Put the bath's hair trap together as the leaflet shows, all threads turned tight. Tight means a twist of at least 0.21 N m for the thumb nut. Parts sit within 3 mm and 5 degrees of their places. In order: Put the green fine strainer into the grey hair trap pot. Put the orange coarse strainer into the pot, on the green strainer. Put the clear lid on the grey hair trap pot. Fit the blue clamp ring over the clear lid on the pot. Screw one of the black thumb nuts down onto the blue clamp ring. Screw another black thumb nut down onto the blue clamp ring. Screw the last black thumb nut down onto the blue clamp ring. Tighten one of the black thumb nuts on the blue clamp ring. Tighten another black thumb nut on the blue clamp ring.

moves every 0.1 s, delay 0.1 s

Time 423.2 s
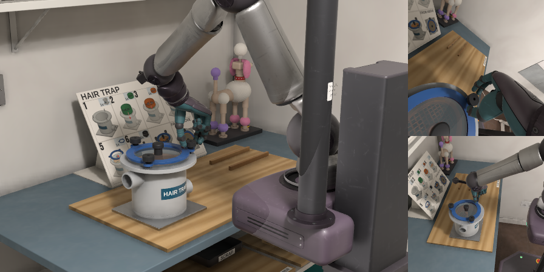C517 R491620637501600500557500582034t515522625i523572625m506571625r490540563l478540556e521515557

R500500499500426500500l500500502
R499500498500435500500r500500502
R500500498500445500500r500500502
R500500498500454501500l501500501
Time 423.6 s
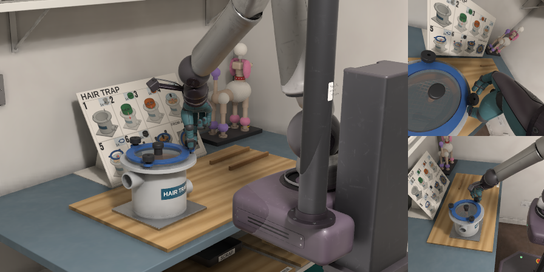C517 R491620637501600500487501599035t515522625i523572625m506571625r490540565l478540558e539508561

R501499499500461501500
R501499500501470501500l500499501
R501499501501477501500l500499501
R501499501501482500500
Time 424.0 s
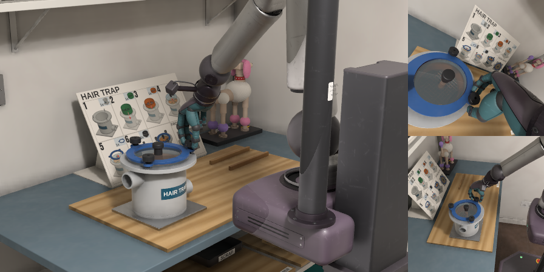C517 R491621636501600500451500587035t515522625i523572625m506571625r490540566l478539560e547507565

R501499501500484500500
R501499500500485500500
R501499500500485500500
R501499500500485500500
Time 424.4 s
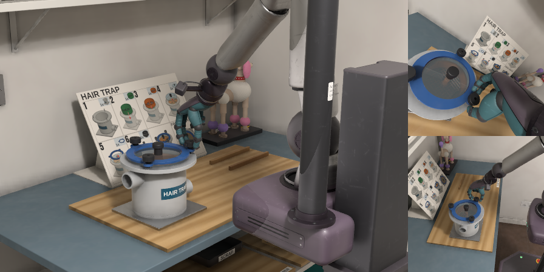C517 R491621636501600500437500578035t515522625i523572625m506571625r490540566l479539560e551507569

R501499500500485500500
R501499500500485500500
R501499500500482500500
R501499500500477501500
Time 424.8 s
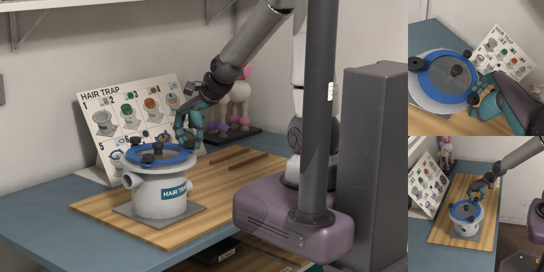C517 R491620636501600500425501566035t515522625i523572625m506571625r490540566l479539560e554507573

R500499500500472501500
R500498500500468501500
R500498500500465501500
R500499500500455501500
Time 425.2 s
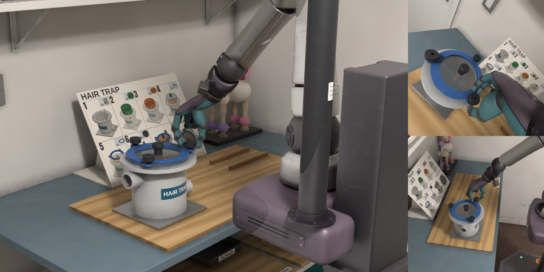C517 R491620636501600500408501539035t515522625i523572625m506571625r490540566l479539560e556507579

R500499500500443500500e507511547
R501500500500433500500
R502500500500428500500
R503500499500426500500
